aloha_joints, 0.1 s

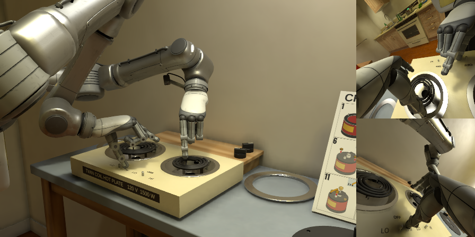R joints 123 8 -115 124 -115 101 -14, 473 -42 105, 49 -20 -85, 79 -32 53, 60, tips 10 2 136, 17 109 135, 7 47 81, -11 44 71. L joints 78 13 -51 75 107 -93 -61, 562 -135 118, -4 4 -100, 75 66 0, 74, tips 9 10 133, 16 -112 134, 6 -47 81, -11 -43 71. Torso joints 636. Base. Camera -81 -773 412, 67 70 -23, 72 -70 -2
[1.369, 0.221, -0.895, 1.300, 1.859, -1.631, -1.057, 0.71, 0.009, 0.010, 0.133, 0.016, -0.112, 0.134, 0.006, -0.047, 0.081, -0.011, -0.043, 0.071, 2.139, 0.131, -2.012, 2.168, -2.007, 1.756, -0.249, 0.58, 0.010, 0.002, 0.136, 0.017, 0.109, 0.135, 0.007, 0.047, 0.081, -0.011, 0.044, 0.071, 0.636, 0.000, 0.000, 0.000]

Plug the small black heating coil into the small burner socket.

[1.372, 0.239, -0.884, 1.323, 1.865, -1.627, -1.023, 0.62, 0.010, 0.003, 0.134, 0.016, -0.102, 0.136, 0.007, -0.047, 0.081, -0.011, -0.044, 0.072, 2.142, 0.126, -2.011, 2.169, -2.003, 1.759, -0.248, 0.67, 0.009, -0.004, 0.134, 0.016, 0.106, 0.135, 0.006, 0.046, 0.081, -0.011, 0.044, 0.070, 0.636, 0.000, 0.000, 0.000]
